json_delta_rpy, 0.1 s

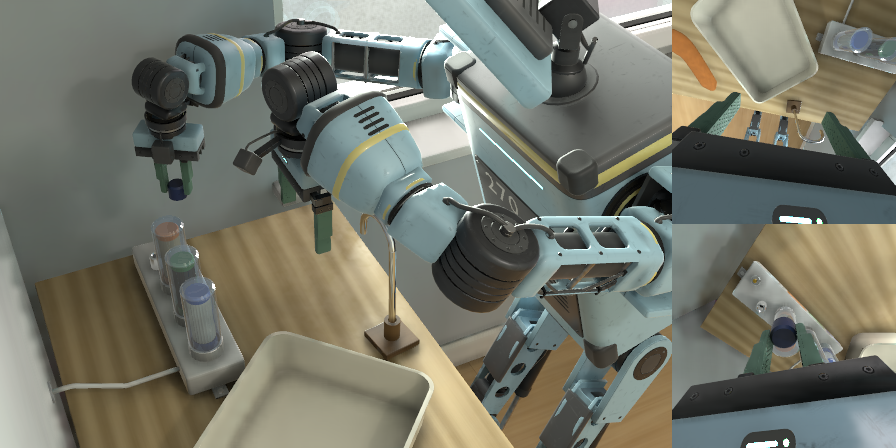R 557 -393 245, 0 0 -100, -83 56 0, 32. L 468 0 426, 0 0 -100, 0 -100 0, 110. Base. Camera 817 894 1201, -31 -71 -63, -91 41 -1

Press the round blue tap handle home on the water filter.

{"right": {"position": {"x": 1.6, "y": -9.9, "z": -9.0}, "grip": 0.20}}
